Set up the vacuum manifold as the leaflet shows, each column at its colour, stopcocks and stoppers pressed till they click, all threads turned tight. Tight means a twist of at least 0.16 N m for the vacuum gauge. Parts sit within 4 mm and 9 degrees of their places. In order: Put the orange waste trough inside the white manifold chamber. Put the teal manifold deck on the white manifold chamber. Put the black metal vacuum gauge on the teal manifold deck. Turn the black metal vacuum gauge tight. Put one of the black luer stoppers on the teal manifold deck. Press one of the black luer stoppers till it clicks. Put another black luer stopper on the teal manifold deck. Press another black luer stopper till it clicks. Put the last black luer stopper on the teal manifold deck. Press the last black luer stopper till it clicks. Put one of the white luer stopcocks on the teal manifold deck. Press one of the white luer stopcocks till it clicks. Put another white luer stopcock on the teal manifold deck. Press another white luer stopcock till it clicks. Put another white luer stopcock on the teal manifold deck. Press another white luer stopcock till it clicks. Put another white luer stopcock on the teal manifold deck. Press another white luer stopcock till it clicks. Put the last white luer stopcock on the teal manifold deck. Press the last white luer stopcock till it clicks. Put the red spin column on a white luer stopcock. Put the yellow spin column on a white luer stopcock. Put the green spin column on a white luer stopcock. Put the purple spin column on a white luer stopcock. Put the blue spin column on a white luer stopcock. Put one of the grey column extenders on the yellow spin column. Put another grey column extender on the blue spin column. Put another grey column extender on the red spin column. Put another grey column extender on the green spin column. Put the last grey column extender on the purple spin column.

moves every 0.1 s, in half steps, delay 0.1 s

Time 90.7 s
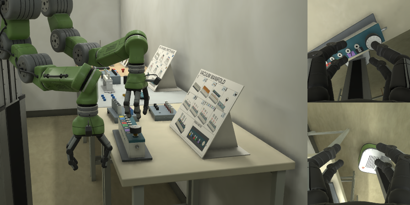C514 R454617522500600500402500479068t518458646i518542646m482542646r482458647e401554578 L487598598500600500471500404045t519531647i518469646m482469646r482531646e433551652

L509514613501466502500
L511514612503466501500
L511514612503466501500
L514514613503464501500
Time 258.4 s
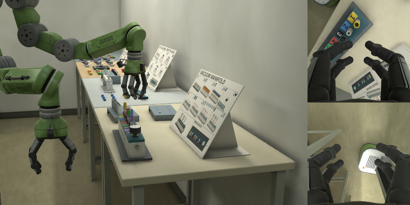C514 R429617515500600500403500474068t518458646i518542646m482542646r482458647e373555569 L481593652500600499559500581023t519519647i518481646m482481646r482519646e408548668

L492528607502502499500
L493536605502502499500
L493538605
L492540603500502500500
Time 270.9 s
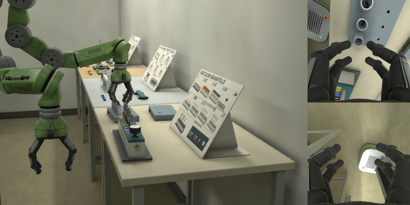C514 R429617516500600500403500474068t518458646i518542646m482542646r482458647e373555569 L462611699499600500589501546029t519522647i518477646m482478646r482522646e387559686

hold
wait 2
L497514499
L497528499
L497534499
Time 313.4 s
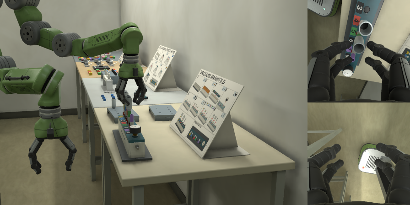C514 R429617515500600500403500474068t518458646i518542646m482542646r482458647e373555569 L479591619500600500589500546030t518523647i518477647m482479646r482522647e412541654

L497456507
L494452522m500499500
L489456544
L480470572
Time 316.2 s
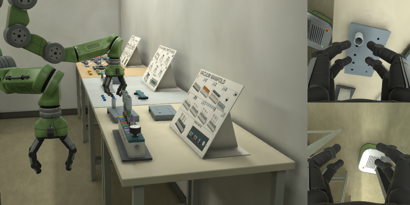C514 R429616516500600500403500474068t518458646i518542646m482542646r482458647e373555569 L451610733499600499589501546030t518523647i518477647m482478646r482522647e385554696

hold
Le496484498
Le496482498
hold
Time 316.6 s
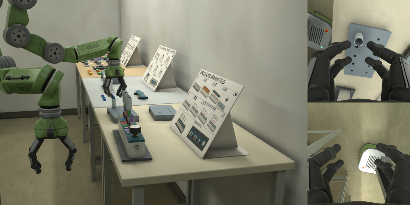C514 R429616516500600500403500474068t518458646i518542646m482542646r482458647e373555569 L451611733499600500589501546030t518523647i518477647m482478646r482522647e384554696

hold
hold
hold
L499500498
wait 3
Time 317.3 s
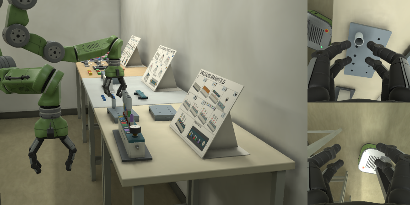C514 R429616516500600500403500474068t518458646i518542646m482542646r482458647e373555569 L451611733499600500589501546030t518523647i518477647m482478646r482522647e384553695

L498514501
L498528501
L497534499
L500532500
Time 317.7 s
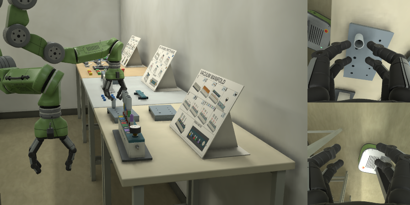C514 R429616516500600500403500474068t518458646i518542646m482542646r482458647e373555569 L451615733499600500589501546030t518523647i518477647m482478646r482522647e384554695

L498526501
L497518499
L497510499
hold
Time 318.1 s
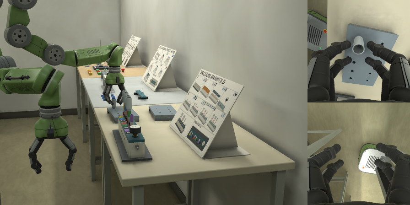C514 R429616516500600500403500474068t518458646i518542646m482542646r482458647e373555569 L451620733499600500589501546030t518523647i518477647m482478646r482522647e384556695

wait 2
Lt500494499i500506499m500504500r500495500
hold
Lt500495500i500506500m500504500
Lt500496500i500505500m500504500r500495500
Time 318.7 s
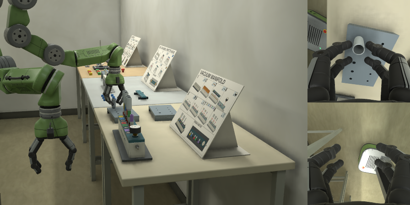C514 R429616516500600500403500474068t518458646i518542646m482542646r482458647e373555569 L451620733499600500589501546022t518519646i518481647m482480646r482519647e384556695

Lt500496500i500504500m500504500r500496500
Lt500501500i500500499m500504500
Lt500498499i500504498m500502499r500498499
Lt500494498i500510497m500506498r500494498
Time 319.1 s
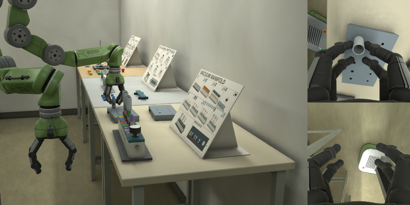C514 R429616516500600500403500474068t518458646i518542646m482542646r482458647e373555569 L451620733499600500589501546018t518517647i518483647m482484646r482515647e384556695

Lt500492497i500511497m500506497r500492497
hold
L498494501m500503499
L498488501
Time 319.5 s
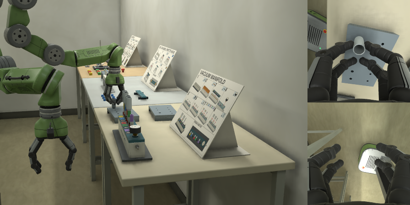C514 R429616516500600500403500474068t518458646i518542646m482542646r482458647e373555569 L451620733499600500589501546016t518516646i518484647m482490644r482508644e384556695

L497480499
L497472499
L504462491
L512454477
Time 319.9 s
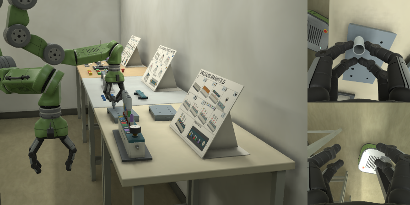C514 R429616516500600500403500474068t518458646i518542646m482542646r482458647e373555569 L451617733499600500589500546016t518516646i518484647m482491644r482507644e384555695

L523452456
L534456433
L541460417
L540462411
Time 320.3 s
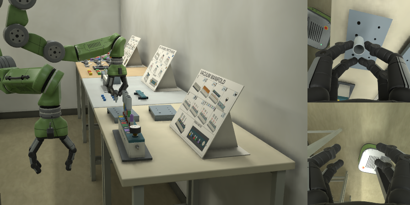C514 R429616516500600500403500474068t518458646i518542646m482542646r482458647e373555569 L456607724500600500589500546016t518516646i518484647m482491644r482507644e386552693

L539462409
L537462410
L535462410
L533462408
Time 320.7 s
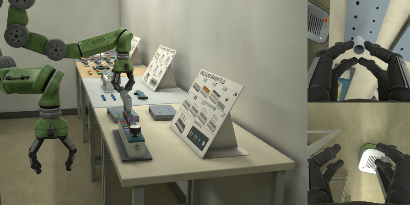C514 R429617516500600500403500474068t518458646i518542646m482542646r482458647e373555569 L465599704499600500589500546016t518516646i518484647m482491644r482507644e391549688

L531462407
L529462408
L528462406
L524462404
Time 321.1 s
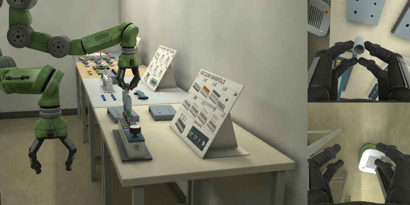C514 R429616516500600500403500474068t518458646i518542646m482542646r482458647e373555569 L473591684499600500589500546016t518516646i518484647m482491644r482507644e398545682

L520460404
L518460405
L518464405
L514468403
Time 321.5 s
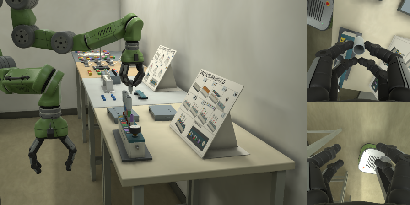C514 R429617515500600500403500474068t518458646i518542646m482542646r482458647e373555569 L478583663499600500589500546016t518516646i518484647m482491644r482507644e405540674

L512468402
L511470401
L509472402
L506472401
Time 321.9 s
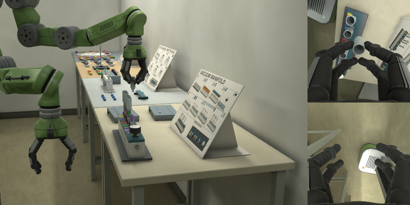C514 R429617515500600500403500474068t518458646i518542646m482542646r482458647e373555569 L482576642499600500589501546016t518516646i518484647m482491644r482507644e411534664

L502478401
L499488401
L496508404e514480450
L497530413
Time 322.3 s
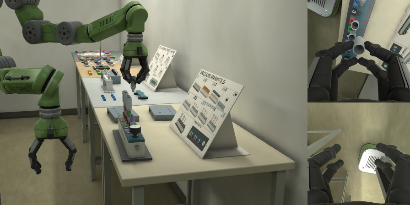C514 R429617515500600500403500474068t518458646i518542646m482542646r482458647e373555569 L483572619499600501589501546016t518516646i518484647m482491644r482507644e417529652

L496546430
L496552454
L496542477
L497526495
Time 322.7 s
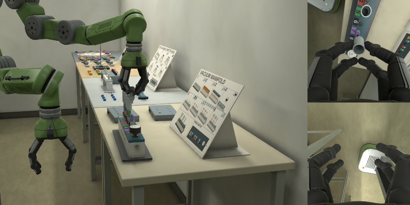C514 R429617515500600500403500474068t518458646i518542646m482542646r482458647e372555569 L483581603499600501589501546016t518516646i518484647m482491644r482507644e419528644

L498512504
L499506505
L498504504
hold
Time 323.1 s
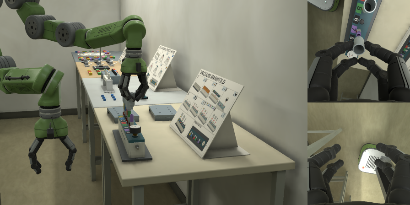C514 R429617516500600500403500474068t518458646i518542646m482542646r482458647e372555569 L483585602499600500589501546016t518516646i518484647m482491644r482507644e418530644

hold
hold
hold
hold
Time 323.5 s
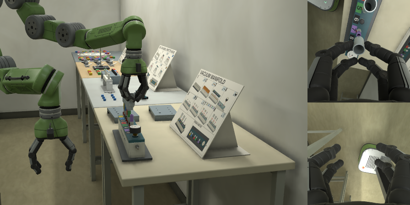C514 R429617515500600500403500474068t518458646i518542646m482542646r482458647e373555569 L483585602499600500589501546016t518516646i518484647m482491644r482507644e418530644

hold
L496496505
hold
L496498505
hold
